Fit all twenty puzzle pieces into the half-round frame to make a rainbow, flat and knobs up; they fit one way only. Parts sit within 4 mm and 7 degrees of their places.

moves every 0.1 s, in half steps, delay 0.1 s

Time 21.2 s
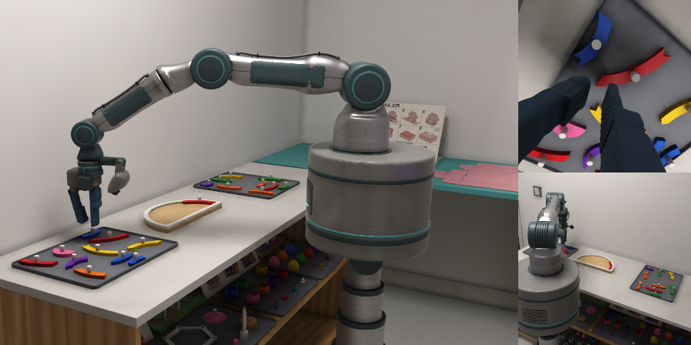C514 R385635625500600500599500486018e469525628

B521557499
B521559499
B520558500
B519553500
B516545500
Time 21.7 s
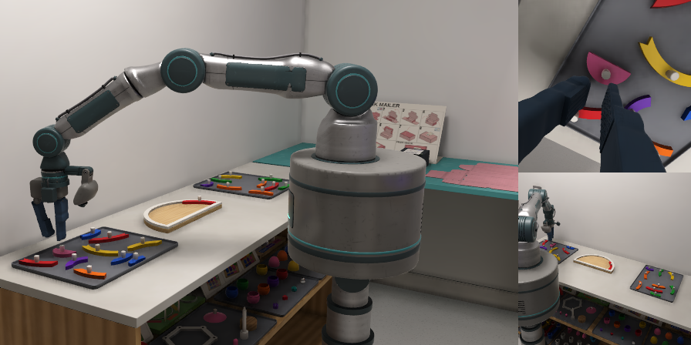C514 R371635597500600500599500486018e455525600

B513535500
B508522500
hold
hold
hold
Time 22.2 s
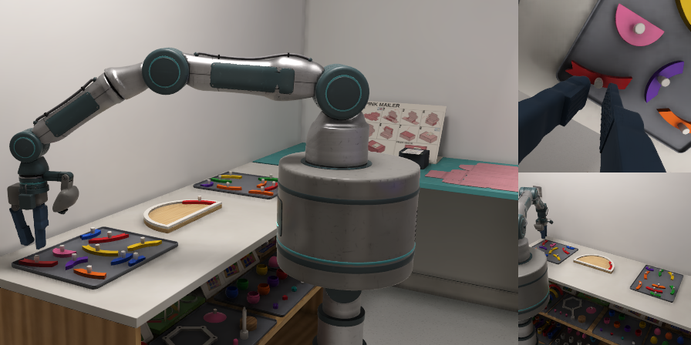C514 R367634588500600500599500485018e451524591

hold
hold
hold
hold
R501506492
